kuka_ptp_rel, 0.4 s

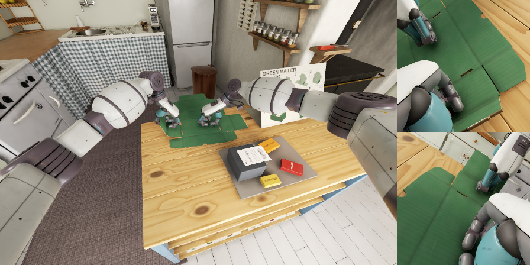R joints 103 44 -90 71 125 -56 -73, 820 -210 -2, 1 10 -99, 12 99 10, 0, tips 24 41 129, 28 70 131, 9 54 89. L joints 95 17 -63 66 71 -88 -48, 834 27 30, 1 40 -92, 2 92 40, 13, tips 24 -35 133, 26 -81 135, 9 -54 92. Torso joints 418. Base. Head -13 45. Camera 219 -18 572, 69 -16 -71, -22 -97 0

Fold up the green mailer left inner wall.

R: PTP_REL {A1 -0.09, A2 -0.09, A3 0.08, A4 -0.34, A5 0.16, A6 -0.16, A7 -0.26}
R: GRIP(11.0)
R: SET_thumb({thumb_x -1.0, thumb_y -9.4, thumb_z 6.5})
R: SET_index({index_x -1.7, index_y 9.1, index_z 3.9})
R: SET_middle({middle_x 0.0, middle_y 0.3, middle_z 6.1})
L: PTP_REL {A1 2.17, A2 -5.98, A3 -4.87, A4 -5.06, A5 -5.32, A6 -3.24, A7 2.84}
L: GRIP(13.1)
L: SET_index({index_x -0.6, index_y -0.8, index_z 1.1})
SET_base({forward 0.0, left 0.1, turn_left 0.07})
